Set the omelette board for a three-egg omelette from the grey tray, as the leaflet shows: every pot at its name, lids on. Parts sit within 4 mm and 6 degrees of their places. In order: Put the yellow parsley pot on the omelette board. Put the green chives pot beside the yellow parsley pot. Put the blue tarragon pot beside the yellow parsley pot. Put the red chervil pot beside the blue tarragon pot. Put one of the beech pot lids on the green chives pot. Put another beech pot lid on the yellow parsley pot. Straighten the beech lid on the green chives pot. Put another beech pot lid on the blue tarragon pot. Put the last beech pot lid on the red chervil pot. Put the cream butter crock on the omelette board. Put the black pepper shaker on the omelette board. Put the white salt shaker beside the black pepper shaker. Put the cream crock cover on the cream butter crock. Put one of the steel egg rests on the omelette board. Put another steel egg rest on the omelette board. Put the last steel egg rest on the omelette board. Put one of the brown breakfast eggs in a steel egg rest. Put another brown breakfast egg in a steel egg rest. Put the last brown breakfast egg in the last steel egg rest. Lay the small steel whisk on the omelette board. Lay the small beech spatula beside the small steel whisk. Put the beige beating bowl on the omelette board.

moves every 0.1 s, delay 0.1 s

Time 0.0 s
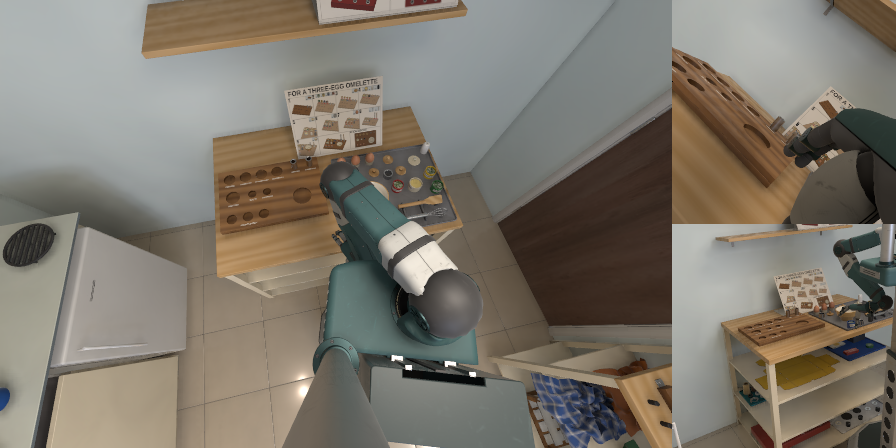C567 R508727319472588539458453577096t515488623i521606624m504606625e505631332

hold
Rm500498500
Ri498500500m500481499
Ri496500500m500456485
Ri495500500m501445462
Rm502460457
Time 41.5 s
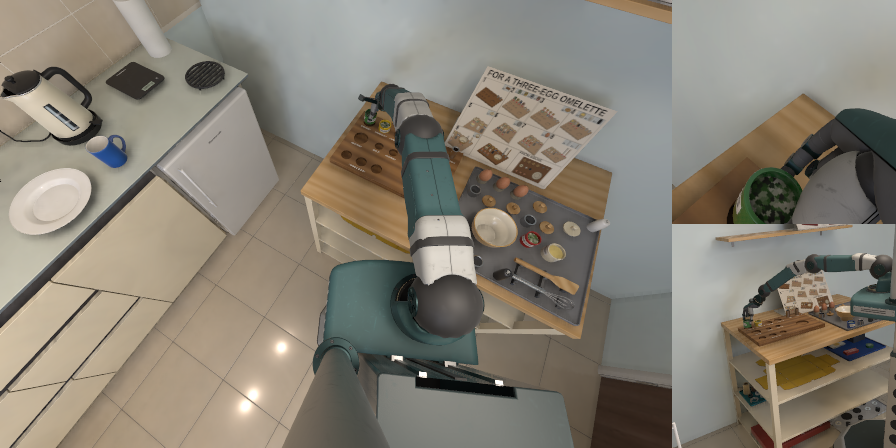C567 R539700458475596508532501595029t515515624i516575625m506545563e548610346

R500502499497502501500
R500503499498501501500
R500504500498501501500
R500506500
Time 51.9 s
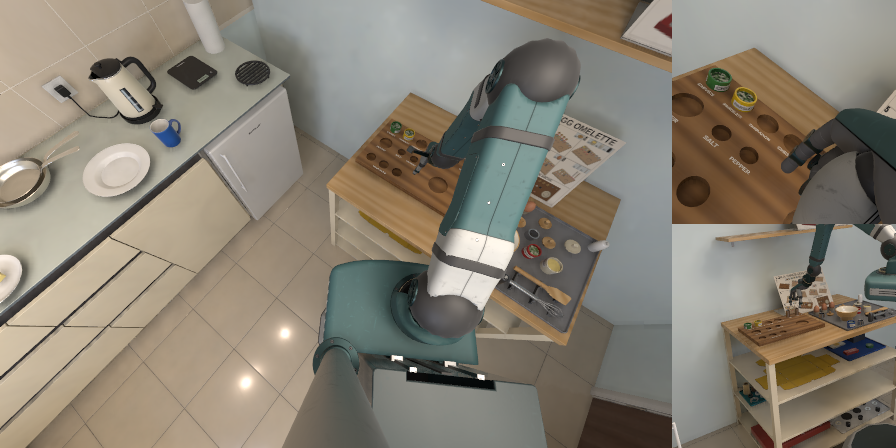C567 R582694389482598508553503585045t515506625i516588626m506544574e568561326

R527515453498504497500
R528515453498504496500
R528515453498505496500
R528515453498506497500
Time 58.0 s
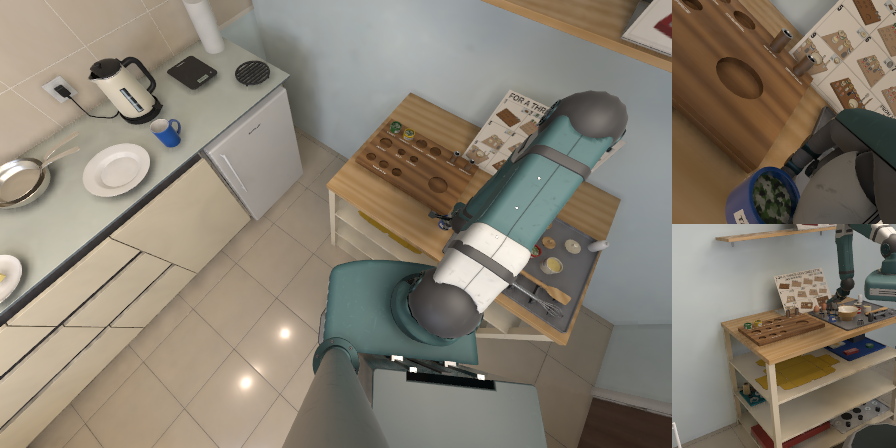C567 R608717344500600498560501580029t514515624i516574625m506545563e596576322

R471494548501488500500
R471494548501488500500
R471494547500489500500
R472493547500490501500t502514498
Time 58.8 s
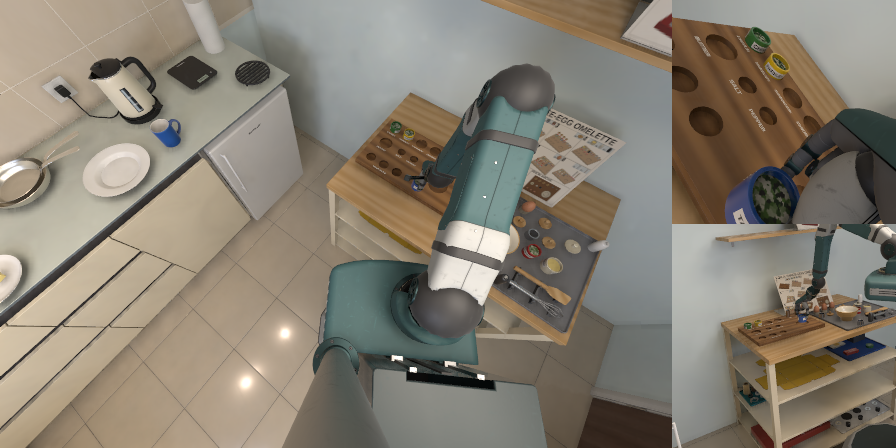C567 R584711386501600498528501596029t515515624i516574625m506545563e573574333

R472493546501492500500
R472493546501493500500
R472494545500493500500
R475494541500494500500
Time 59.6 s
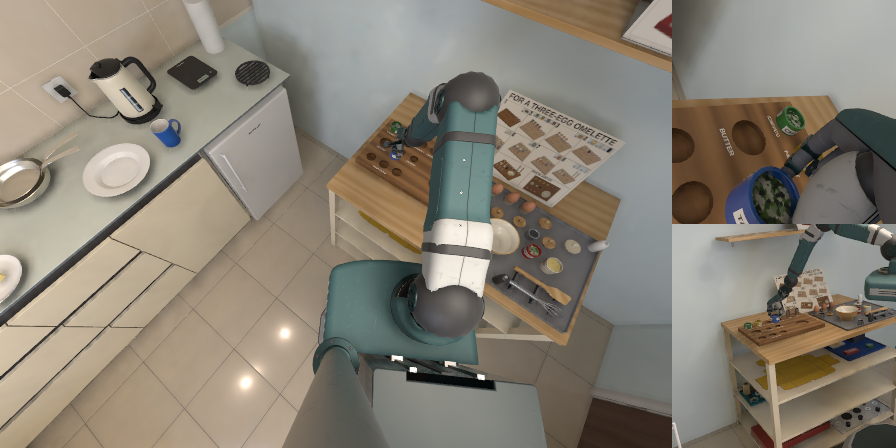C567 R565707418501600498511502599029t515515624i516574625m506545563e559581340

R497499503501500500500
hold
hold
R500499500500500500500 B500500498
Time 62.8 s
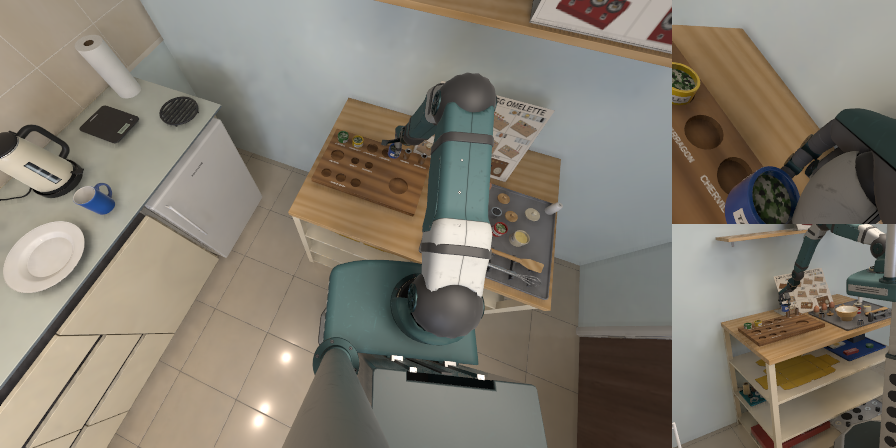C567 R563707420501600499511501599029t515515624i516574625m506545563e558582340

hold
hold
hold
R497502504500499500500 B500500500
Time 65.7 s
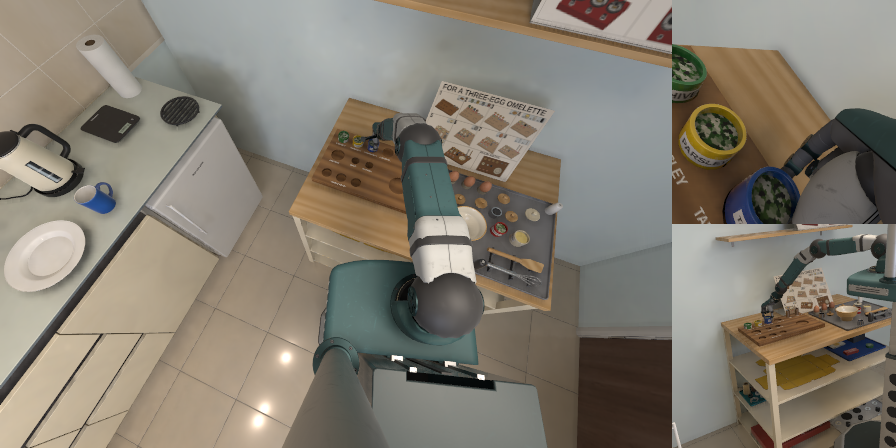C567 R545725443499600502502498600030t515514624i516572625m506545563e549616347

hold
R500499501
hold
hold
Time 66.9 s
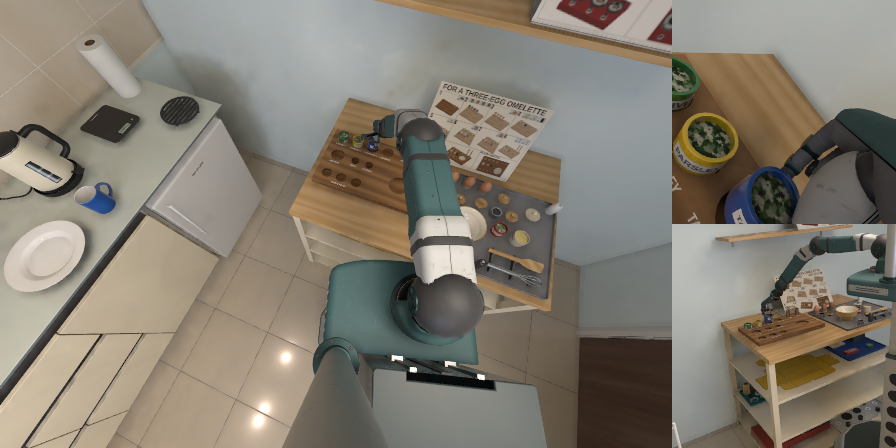C567 R545722443498600502503498600030t516514624i516573625m506545563e549612346

hold
R500502499498500500500
R500504499497500500500
R500505499497500500500
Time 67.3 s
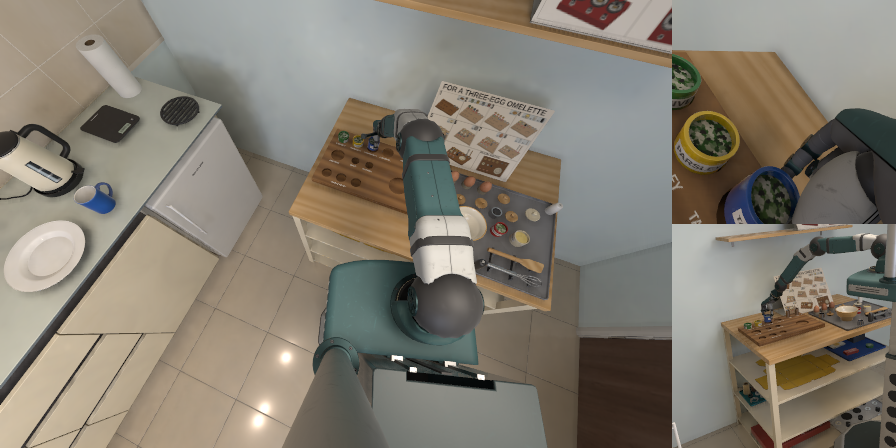C567 R545722443498600500503500600030t516514624i516573625m506545563e549613346

R500504499498500500500
R500505499
R500506500499500500500
R500506500
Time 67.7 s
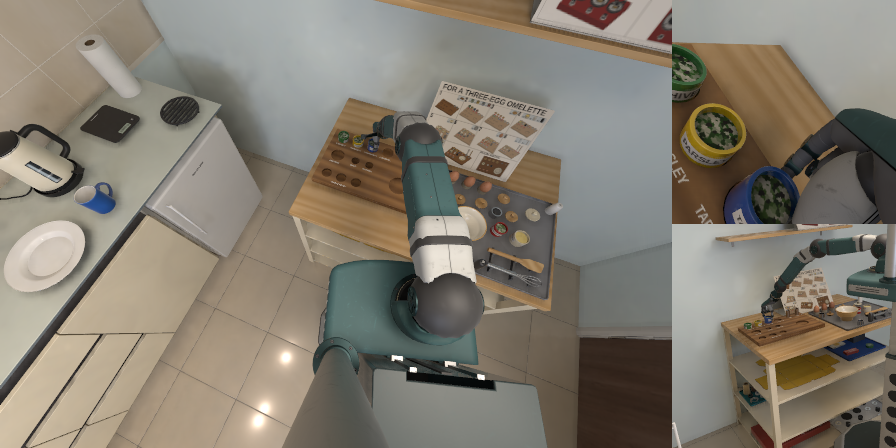C567 R545725442498600497503503600030t516514624i516573625m506545563e549615346

R500505500
R500505500
R501505500
R501503500
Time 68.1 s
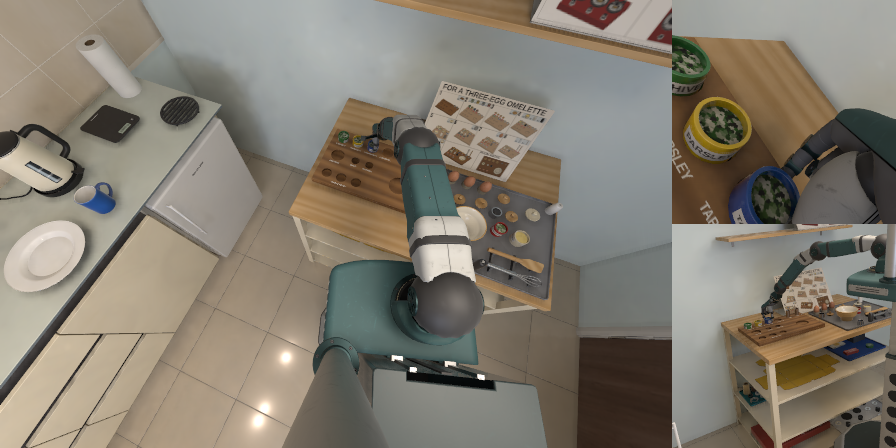C567 R545727442498600497503503600030t516514624i516573625m506545563e549618346

hold
Rt500515498
hold
Rt500512499i500491499
Rt500504500i500497500
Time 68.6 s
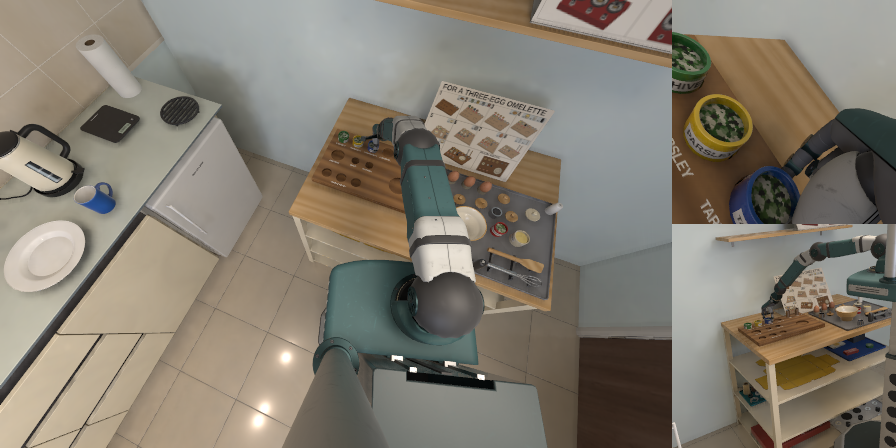C567 R545728442498600497503503600030t515514624i516573625m506545563e549619346

R500499500t500499500i500501500
Rt501496500i501502500
R500499500t501495500i501504500
R500498500t500489500i500514500m500499505
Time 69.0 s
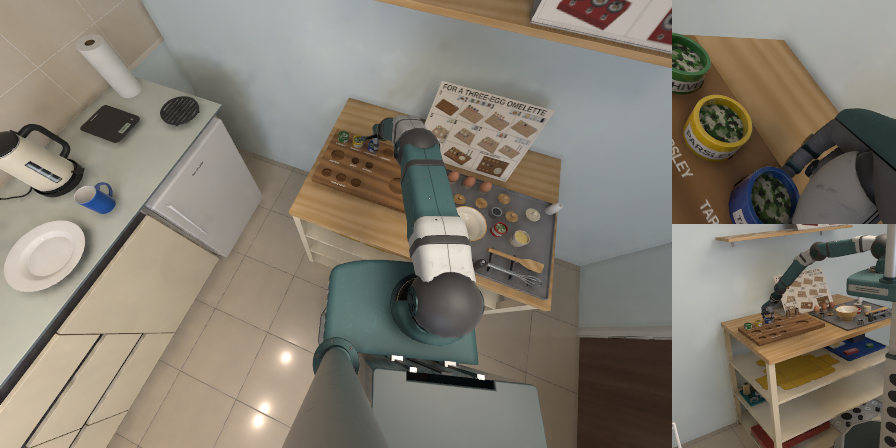C567 R545728442498600497503503600034t516512624i516576625m506545563e549619346

R500497500t499494500i499512500m500500506
R500494500m500500506
R501488499m500500506
R507479494500501500500m500499505
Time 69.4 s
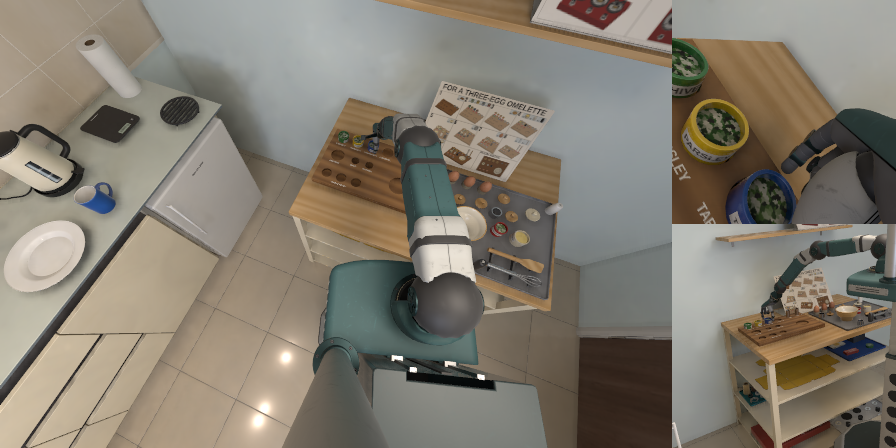C567 R545725442498600497503503600046t515505624i515588626m506544569e549618346

R515473487500503500500
R527478477500505500500
R537486469500506500500m500500501
R541490465500507500500
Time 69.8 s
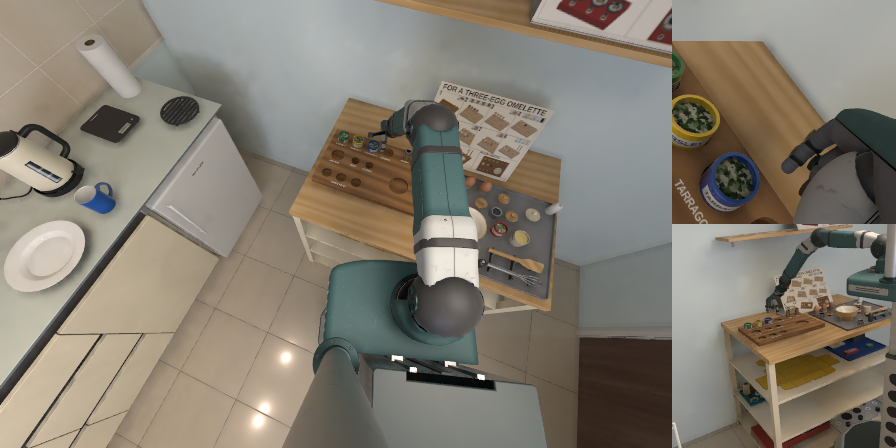C567 R554716435498600498508502600046t515505624i515588625m506543574e552603346

R542490465499507500500
R543490465499507500500
R543491465500508500500
R543491465500508500500
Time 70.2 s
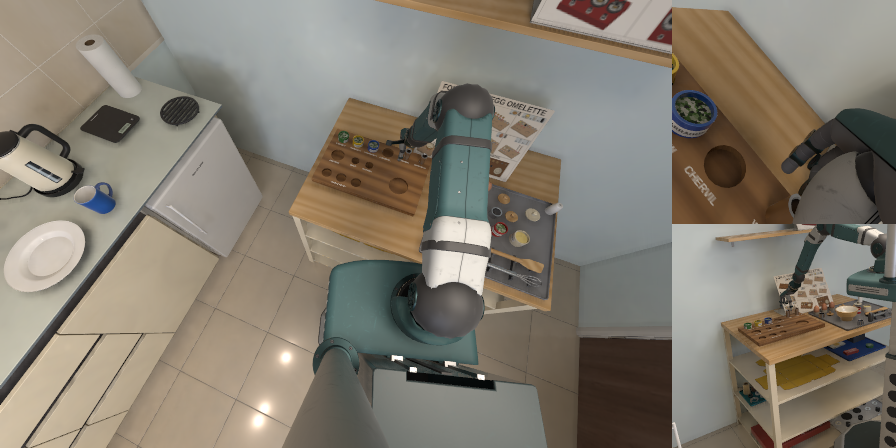C567 R571712420498600498519502598046t515505624i515588625m506544574e561589342

R544491465499508500500
R544491465499509500500
R543491465500509500500
R543491465500509499500
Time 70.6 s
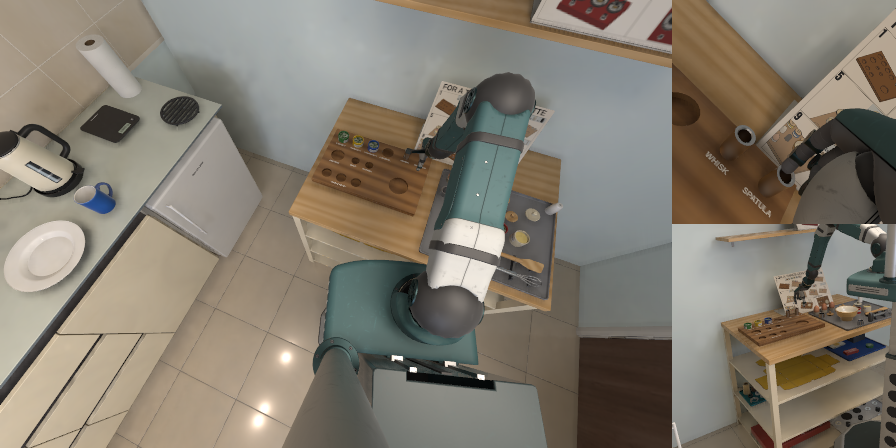C567 R589708406498600499532502595046t515505624i515588625m506544574e571579337

R544492464500510499500
R544494464500510500500
R544496464499510500500
R544499464499510500500
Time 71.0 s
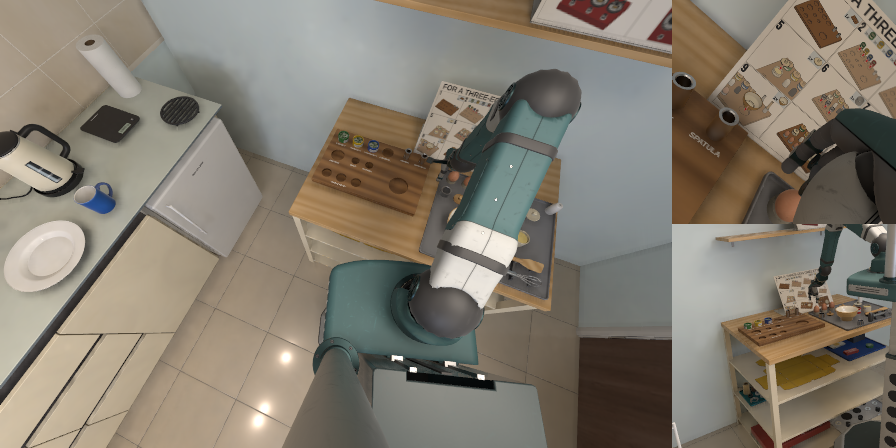C567 R607705391498600500545501589046t515505624i515588625m506544574e581573330

R544500464500511500500
R544501464500511499500
R544502463500511499500
R544504463500511499500
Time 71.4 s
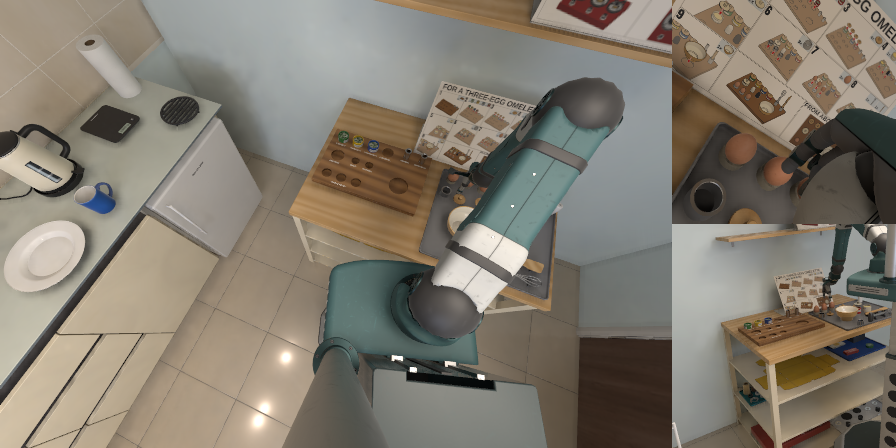C567 R625705376499600500559501581046t515505624i515588625m506544574e591571323

R543507464500511500500
R543509463500511500500
R544509464500511499500
R544511464500511499500
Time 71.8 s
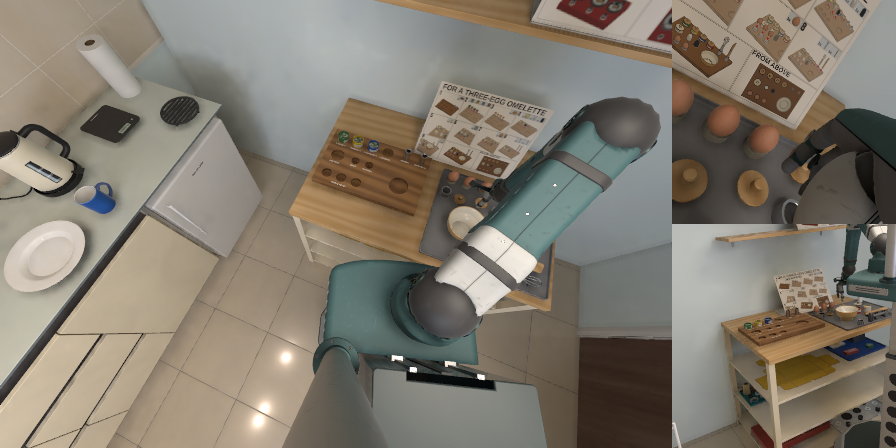C567 R643708361499600500571501570046t515505624i515588625m506544574e601573316

R542513464500510499500
R538513467500509499500
R532511472500508500500
R523509479500506500500
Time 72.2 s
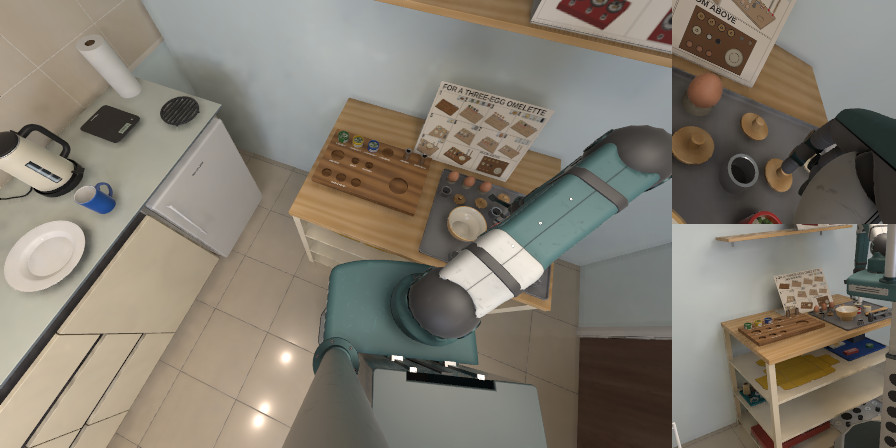C567 R659713348500600500581500559046t515505624i515588625m506544574e611578309

R515506486500503499500
R508503493
R503501497
R501500499500500500500
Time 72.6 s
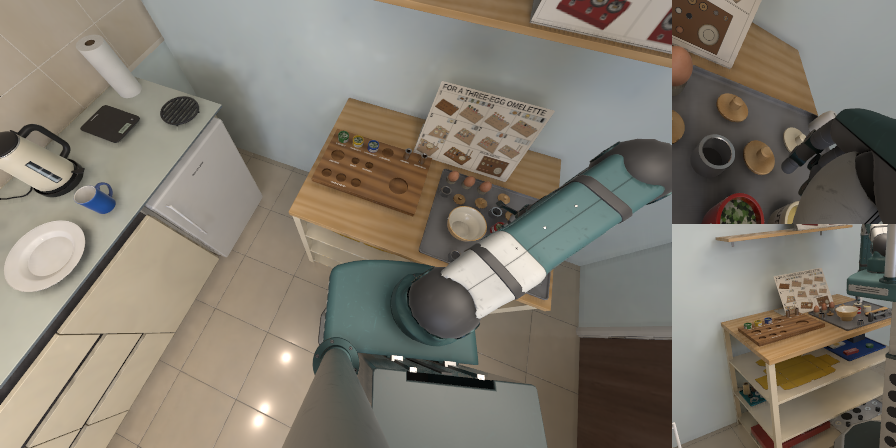C567 R665716343500600500583500555046t515505624i515588625m506544574e615582305

hold
R500501499
R500505499
R500510500
R500517500
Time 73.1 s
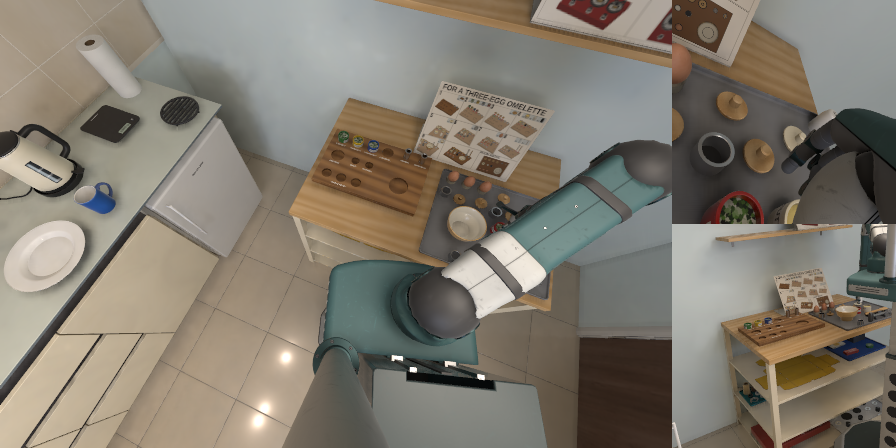C567 R665716343500600500583500555046t515505624i515588625m506544574e616582305

R499522500
R499522500
R500519500
R500514500
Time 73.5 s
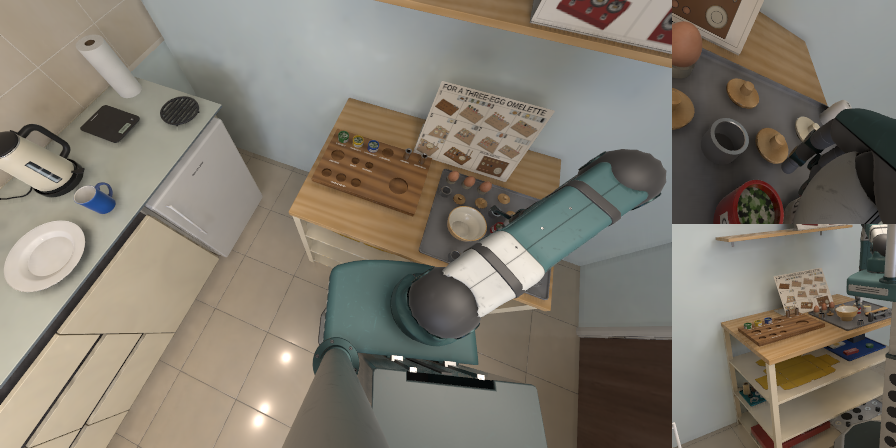C567 R665725343500600500583500555046t515505624i515588625m506544574e617590306

R500509500
R500505500
hold
hold
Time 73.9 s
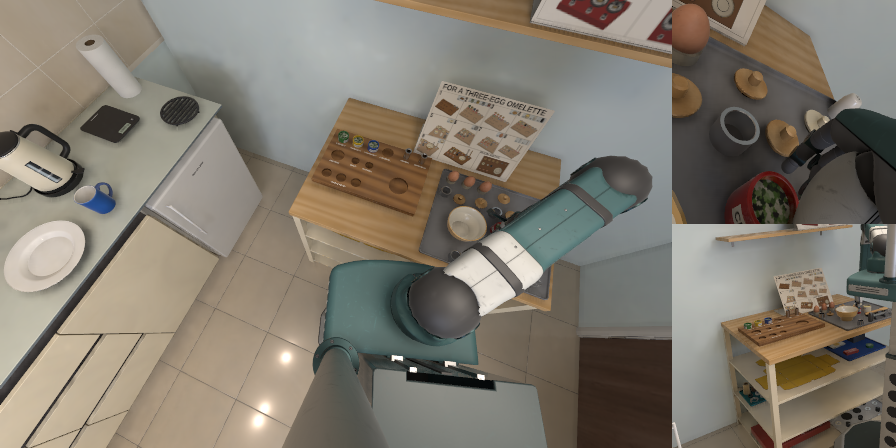C567 R665729343500600500583500555046t515505624i515588625m506544574e618594307

hold
Rt500505500i500496500
hold
Ri500495500
Rt500504500i500495500
Rt500504500i500495500
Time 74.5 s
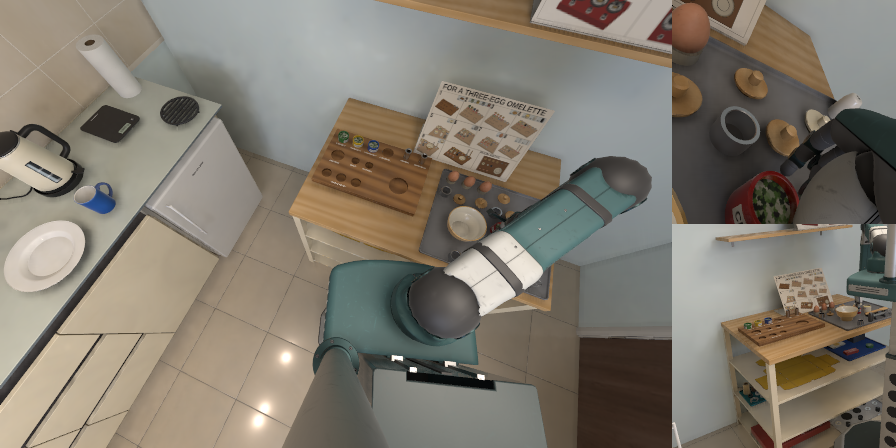C567 R665729343500600500583500555040t515509624i515584625m506544574e618594307

Rt500504500i500495500
Rt500503500i500495500
Rt500504500i500495500
Rt500504500i500495500
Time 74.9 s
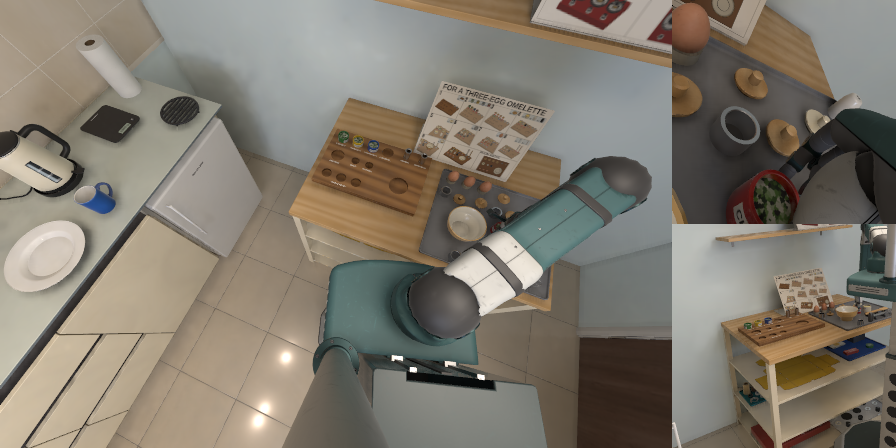C567 R665729343500600500583500555033t515513624i515578626m506544574e618594307

Rt501500500i500499500
Rt501505499i501494499m500500499
Rt501510499i501489498m500500497
Rt500513499i501487498
Rm500500497
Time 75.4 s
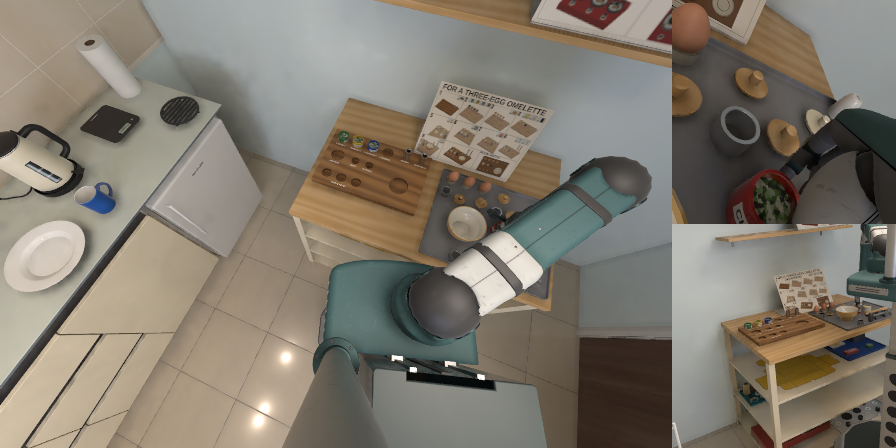C567 R665729343500600500583500555029t515515624i515575625m506544572e618594307

Rt500515498i501487498m500500497
Rm500500497
Rt501514498m500500497
hold
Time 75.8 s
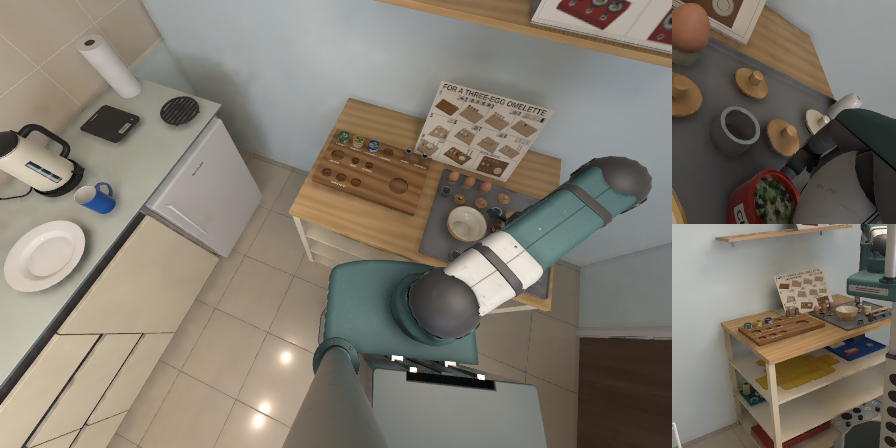C567 R665729343500600500583500555029t514516624i515575625m506544568e618594307

Ri502486497m500500497
R500496500
R500490500m500500497
R498480501
R496469502
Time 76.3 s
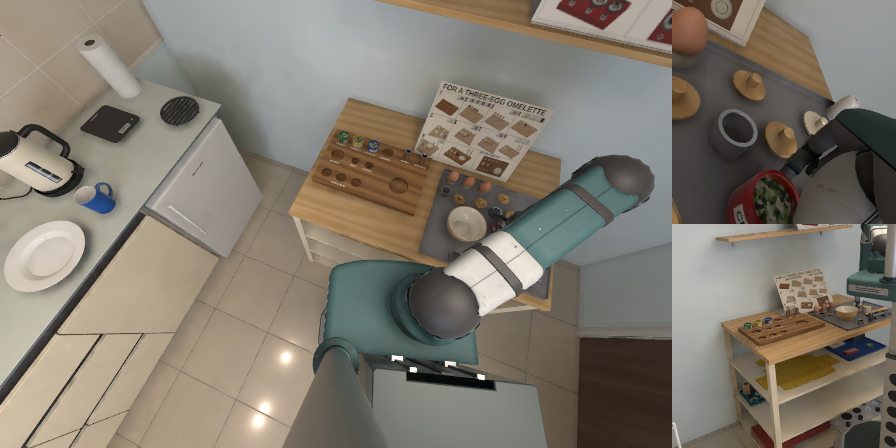C567 R665728343500600500583500555029t515515624i515574625m506544565e618592307

R490463509500498500500m500501499
R480464518500495500500
R471471527499492500500
R465481533499490500500
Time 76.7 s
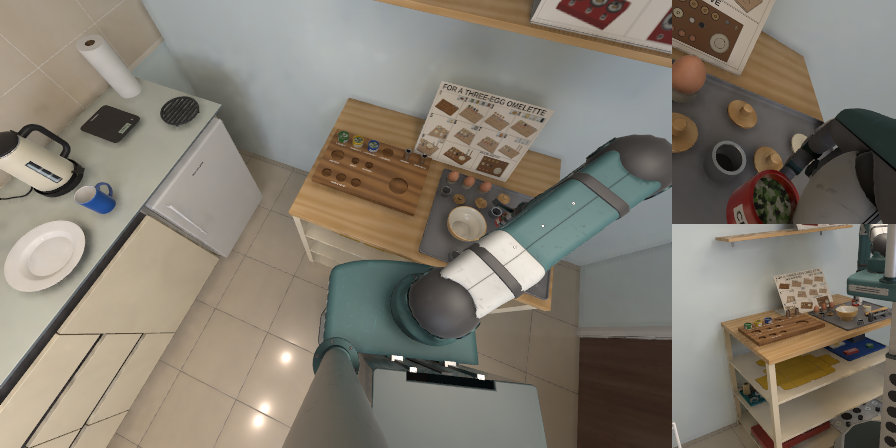C567 R661713347500600501581499558029t515515624i515574625m506545563e613579307

R462488536500490500500
R460491537500489501500
R459491537500489501500
R459491537500489500500
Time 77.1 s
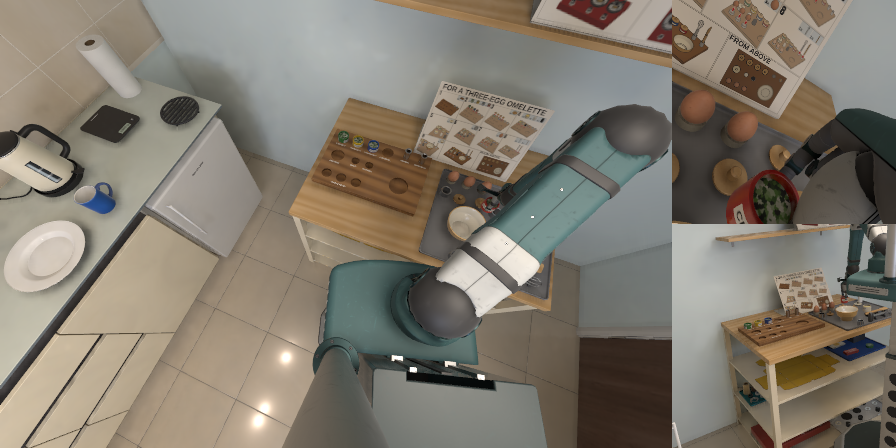C567 R647708359500600500573499568029t515515624i515574625m506545563e603573314

R460491537500489500500
R459491537500489500500
R459492537500490500500
R459492537500490501500
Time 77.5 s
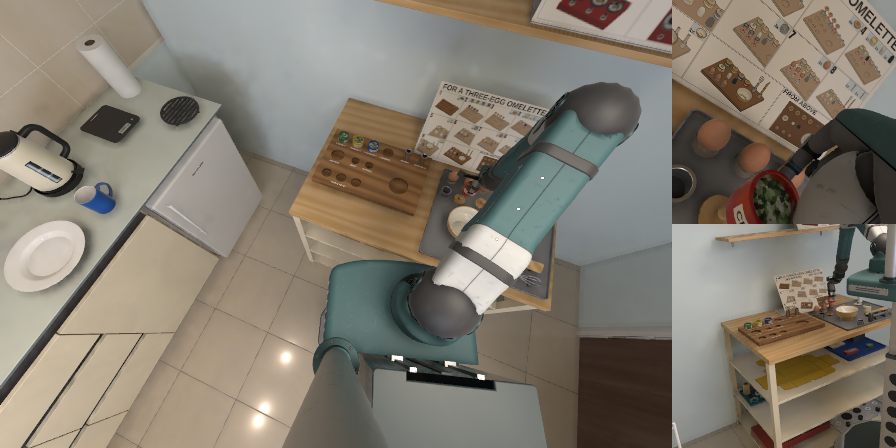C567 R628703376500600500559500581029t515515624i515574625m506545563e593570321

R459493537500490500500
R459494537501490500500
R459496536500490500500
R458497537500490500500
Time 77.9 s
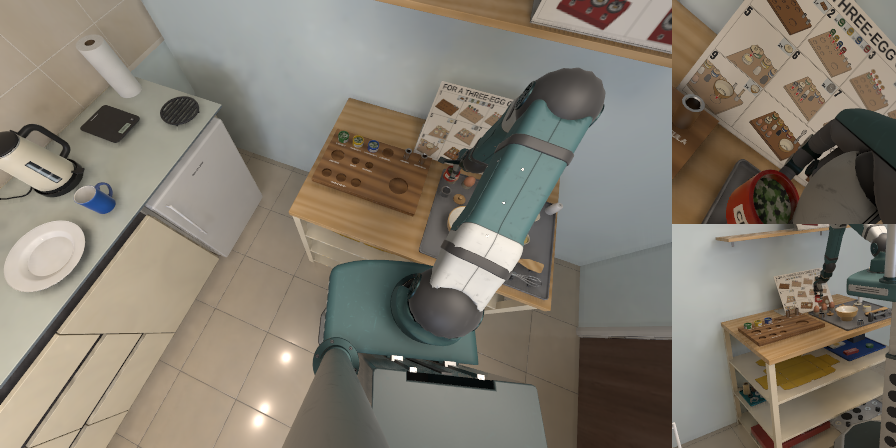C567 R614701389500600500548500588029t515515624i515574625m506545563e583570327

R458499537500490500500
R458500536500491500500
R459503536501491500500
R459506536501491500500
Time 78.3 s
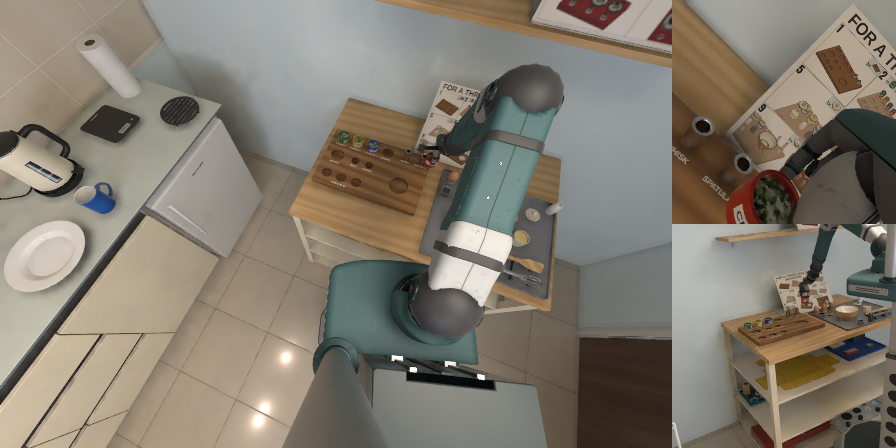C567 R595700406500600500532500595029t515515624i515574625m506545563e574573333

R460510535500492500500
R461514534500492500500
R462519533501493500500
R463522533501493500500
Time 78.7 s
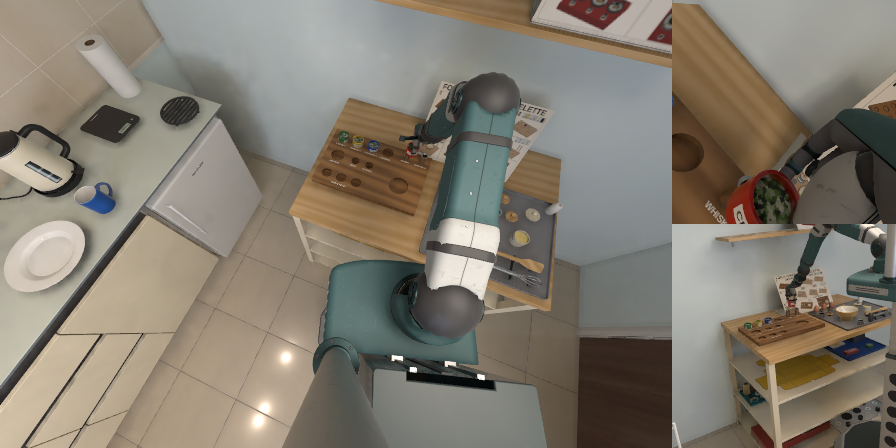C567 R578704421500600499520501598029t515515624i515574625m506545563e565582339

R466523530500494500500
R472524524501495500500
R481522516501497500500
R490519508t502514498i501487498
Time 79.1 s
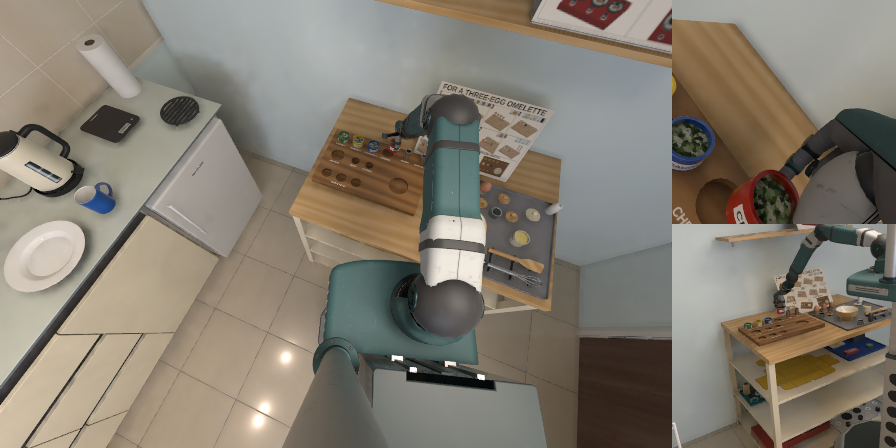C567 R564714433500600499511501599029t515515624i515574625m506545563e558597344

R496512503
R498506501
R499500501501500500500
hold
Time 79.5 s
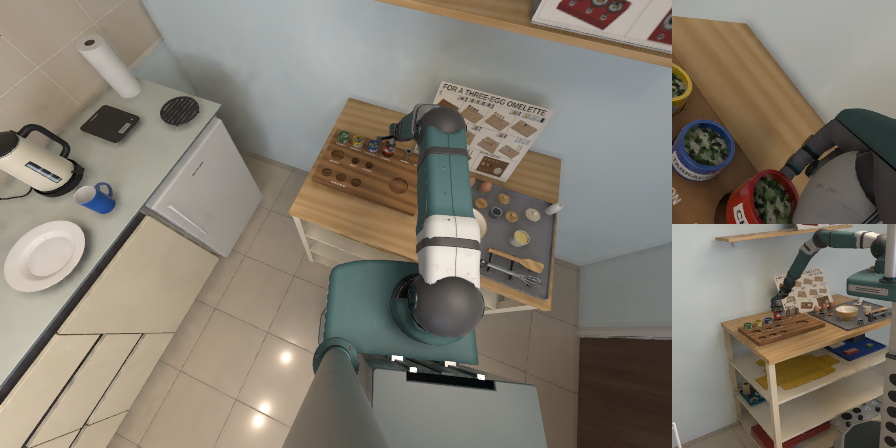C567 R561720436500600500510500600029t515516624i515575625m506545563e557604346

hold
R501501499
R500503499
R500505499
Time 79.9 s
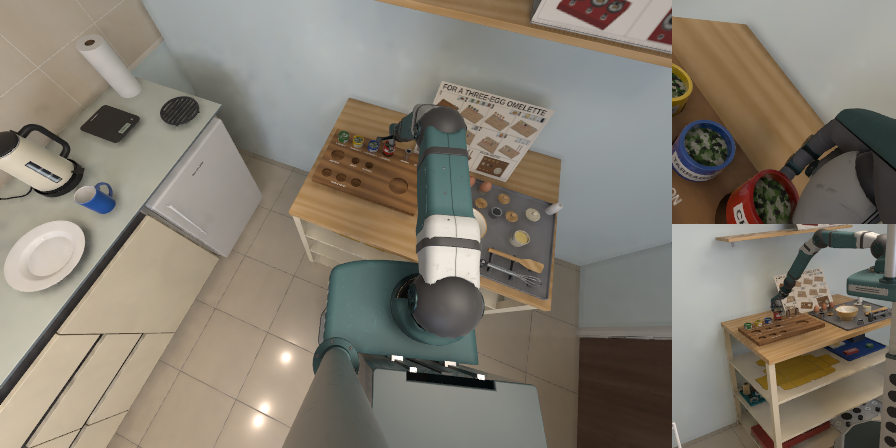C567 R561720436500600500510500600029t515516624i515575625m506545563e557604346

R500506499
R500506499
R500505500
R500505500
